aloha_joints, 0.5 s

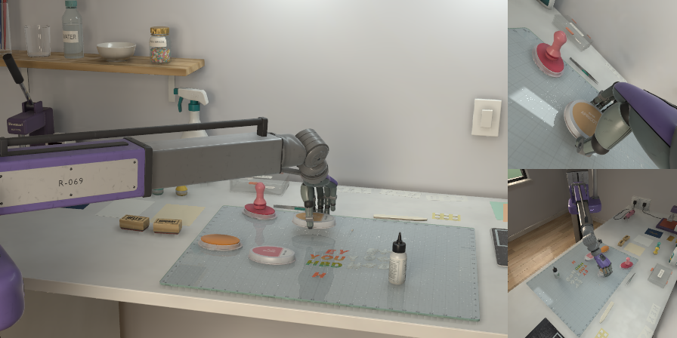R joints -3 86 286 26 -58 -51, 890 127 44, 4 -3 -100, 71 71 0, 63, tips 15 8 122, 21 85 123, 4 86 123, -12 83 120, -28 81 107. Torso joints 654. Camera -149 -1307 709, 50 82 -30, 86 -52 1
[-0.057, 1.508, 0.286, 0.454, -1.017, -0.889, 0.68, 0.015, 0.008, 0.122, 0.021, 0.085, 0.123, 0.004, 0.086, 0.123, -0.012, 0.083, 0.120, -0.028, 0.081, 0.107, 0.654]

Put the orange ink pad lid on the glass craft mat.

[-0.045, 1.530, 0.285, 0.454, -1.041, -0.889, 0.52, 0.016, 0.021, 0.121, 0.020, 0.075, 0.123, 0.004, 0.084, 0.123, -0.012, 0.082, 0.119, -0.028, 0.081, 0.107, 0.654]
